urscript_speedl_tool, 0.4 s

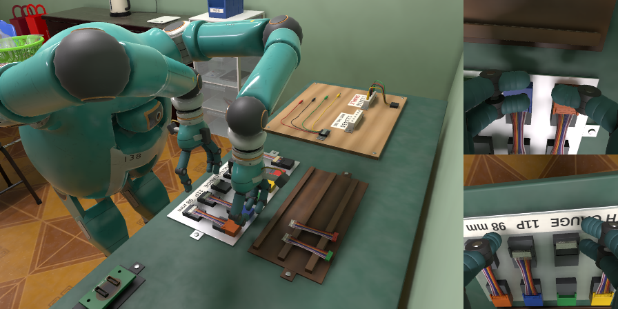R -97 493 680, 6 99 -10, 58 5 82, 76, tips 0 -47 146, 12 46 147, -12 46 146. L 16 503 546, 0 100 0, -52 0 -86, 18, tips 0 18 130, 12 -17 131, -12 -17 131. Base. Camera 532, -2 54 84, 100 4 0

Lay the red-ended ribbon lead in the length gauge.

speedl(in_tool([0.014, 0.192, -0.009, 0.00, 0.00, 0.00]), a=5) # right
rq_move(101) # right
set_thumb([0.000, 0.000, 0.000]) # right
set_index([0.000, 0.000, 0.000]) # right
set_middle([0.000, 0.000, 0.000]) # right
speedl(in_tool([0.204, -0.069, 0.005, 0.00, -0.02, -0.03]), a=5) # left
rq_move(218) # left
set_thumb([0.000, 0.000, 0.000]) # left
set_index([0.000, 0.000, 0.000]) # left
set_middle([0.000, 0.000, 0.000]) # left
set_base([0.000, 0.000, 0.000])
